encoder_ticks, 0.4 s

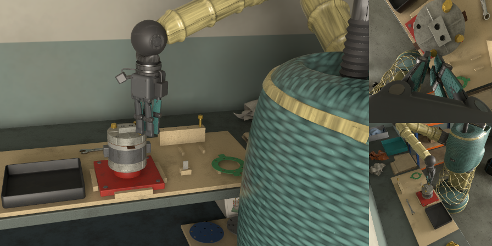R joints 126 32 64 121 114 70 63, 577 -23 182, 1 1 -100, 27 -96 -1, 12. Torso joints 552. Base. Camera -247 658 642, 66 -65 -38, -69 -72 3
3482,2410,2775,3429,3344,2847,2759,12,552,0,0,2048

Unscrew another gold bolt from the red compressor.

3428,2442,2829,3417,3310,2908,2228,22,552,0,0,2048
